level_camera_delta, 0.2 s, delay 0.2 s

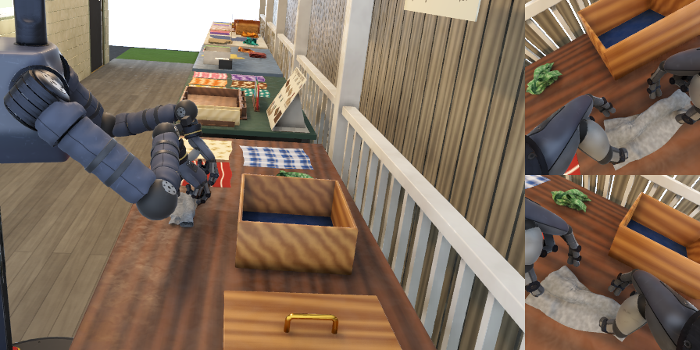R -175 618 1521, -21 94 26, 98 22 2, 50, tips 15 14 124, 24 79 125, 6 79 125, -10 40 66, -21 39 60. L -169 610 1641, -29 92 -25, -96 -29 3, 70, tips 15 -5 124, 23 -89 126, 6 -90 125, -10 -40 66, -22 -39 59. Base. Camera 686, 3 33 94, 100 -8 0

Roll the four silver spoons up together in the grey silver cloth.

R501525499500498492501t500500500i500500500m500501500r501500500l500501499 L497530495500496481499t500500500i500500500m500500500r500500500l501500500 B500500500
